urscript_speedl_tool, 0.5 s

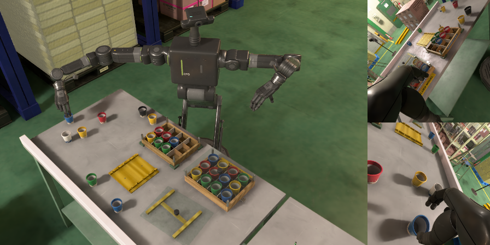R -734 1322 1617, 1 100 -1, 27 -1 -96, 57, tips 15 10 124, 24 83 125, 6 83 125, -10 40 66, -21 39 59. L 357 1146 1416, 1 100 0, 94 0 33, 96, tips 15 12 123, 21 -106 124, 4 -106 125, -13 -107 122, -28 -104 102. Base. Camera 2265, -3 66 75, 100 4 0

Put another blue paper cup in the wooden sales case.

speedl(in_tool([-0.008, -0.006, 0.002, 0.00, 0.00, 0.00]), a=5) # right
rq_move(101) # right
set_thumb([0.000, 0.000, 0.000]) # right
set_index([0.000, 0.000, 0.000]) # right
set_middle([0.000, 0.000, 0.000]) # right
set_ring([0.000, 0.000, 0.000]) # right
set_little([0.000, 0.000, 0.000]) # right
speedl(in_tool([0.000, 0.000, 0.000, 0.00, 0.00, 0.00]), a=5) # left
rq_move(0) # left
set_thumb([0.000, 0.000, 0.000]) # left
set_index([0.000, 0.000, 0.000]) # left
set_middle([0.000, 0.000, 0.000]) # left
set_ring([0.000, 0.000, 0.000]) # left
set_little([0.000, 0.000, 0.000]) # left
set_base([0.000, 0.000, 0.000])
